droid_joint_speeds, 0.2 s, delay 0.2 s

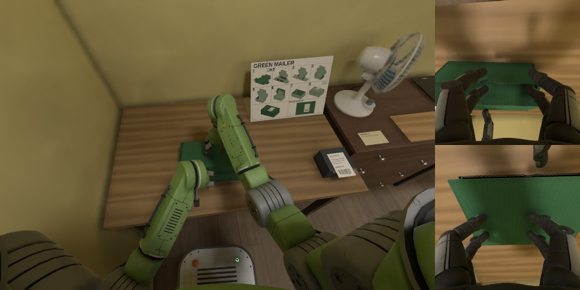R joints -19 3 49 55 129 137 58, 522 -43 131, 0 1 -100, 0 100 1, 70, tips 19 -43 146, 18 42 146, -18 43 147, -18 -43 146. L joints -31 -35 49 97 133 113 82, 402 53 110, 34 0 -94, 0 100 0, 70, tips 18 43 147, 18 -43 147, -18 -44 147, -18 43 147. Torso joints 763. Base. Camera 102 -4 817, 55 -3 -84, -6 -100 0

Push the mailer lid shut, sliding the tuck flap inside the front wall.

[-0.01, 0.03, -0.23, 0.05, 0.18, -0.27, 0.19, 0.44, 0.000, 0.000, 0.000, 0.000, 0.000, 0.000, 0.000, 0.000, 0.000, 0.000, 0.000, 0.000, 0.26, -0.20, 0.28, 0.17, -0.11, 0.33, -0.46, 0.45, 0.000, 0.000, 0.000, 0.000, 0.000, 0.000, 0.000, 0.000, 0.000, 0.000, 0.000, 0.000, 0.000, 0.000, 0.000, 0.00]
